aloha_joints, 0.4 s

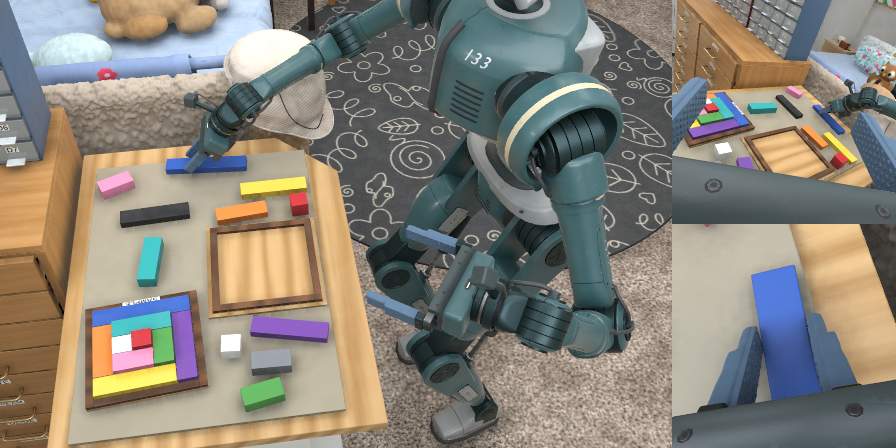R joints 24 41 -36 91 -163 62 50, 564 -330 34, 61 -16 -78, -26 -97 0, 35. L joints -8 33 50 126 -68 77 -33, 361 330 373, 66 -75 -7, -74 -67 10, 110. Torso joints 392. Base. Camera 638 885 1163, -21 -62 -75, -95 32 0
[-0.147, 0.568, 0.870, 2.203, -1.187, 1.349, -0.574, 1.00, 0.423, 0.708, -0.632, 1.590, -2.840, 1.081, 0.874, 0.32, 0.392, 0.000, 0.000, 0.000]

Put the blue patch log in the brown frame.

[-0.148, 0.567, 0.870, 2.203, -1.186, 1.350, -0.575, 1.00, 0.430, 0.720, -0.627, 1.618, -2.824, 1.106, 0.867, 0.00, 0.392, 0.000, 0.000, 0.000]
